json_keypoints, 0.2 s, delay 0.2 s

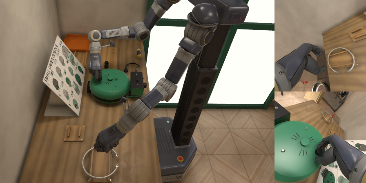R 509 -45 122, 0 -1 -100, 5 100 -1, 30, tips 14 22 124, 24 67 126, 5 68 125, -10 43 56, -22 41 51. L 500 503 208, 0 0 -100, -99 -16 0, 42, tips 15 -18 124, 23 -75 126, 6 -75 125, -10 -40 66, -21 -39 60. Base. Camera 548 1086 1092, -18 -70 -69, -98 17 8
{"right": {"points": [509.1, -43.5, 242.3, 507.5, -69.7, 122.6, 509.7, -19.8, 122.1], "thumb": [13.7, 22.5, 124.2], "index": [23.7, 67.3, 125.5], "middle": [5.4, 67.6, 124.9], "ring": [-10.0, 42.6, 55.9], "little": [-21.7, 41.5, 51.0]}, "left": {"points": [500.3, 503.4, 328.4, 469.8, 498.2, 208.4, 530.7, 507.9, 208.3], "thumb": [14.5, -18.4, 124.5], "index": [23.3, -75.4, 125.7], "middle": [5.8, -74.7, 125.1], "ring": [-9.7, -40.0, 66.2], "little": [-21.5, -39.4, 59.7]}, "base": [0.0, 0.0, 0.000]}

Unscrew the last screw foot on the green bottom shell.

{"right": {"points": [508.6, -42.8, 242.7, 488.5, -58.5, 122.8, 527.8, -28.1, 122.5], "thumb": [13.8, 22.5, 124.2], "index": [23.7, 67.0, 125.5], "middle": [5.4, 66.4, 124.9], "ring": [-10.1, 42.8, 55.5], "little": [-21.0, 40.6, 51.7]}, "left": {"points": [500.4, 503.8, 328.1, 469.7, 498.6, 208.2, 530.9, 508.4, 208.1], "thumb": [14.7, -18.2, 124.5], "index": [23.3, -75.6, 125.7], "middle": [5.8, -74.9, 125.1], "ring": [-9.7, -40.2, 66.5], "little": [-21.0, -39.1, 58.9]}}
